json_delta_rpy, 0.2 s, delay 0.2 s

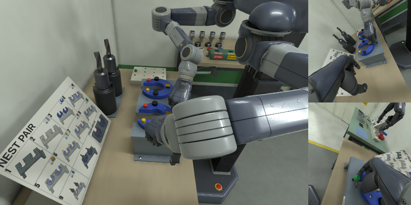R 277 213 169, 0 0 -100, 34 94 0, 6, tips 15 31 124, 16 60 125, 6 45 62, -10 43 56, -22 42 51. L 344 478 291, 0 0 -100, -34 94 0, 34, tips 15 -13 124, 15 -80 125, 6 -44 74, -10 -40 66, -21 -39 59. Base. Camera 379 738 656, 1 -77 -64, -100 -5 3

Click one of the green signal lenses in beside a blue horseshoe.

{"right": {"position": {"x": 0.3, "y": 0.2, "z": -6.7}, "grip": 0.00}}
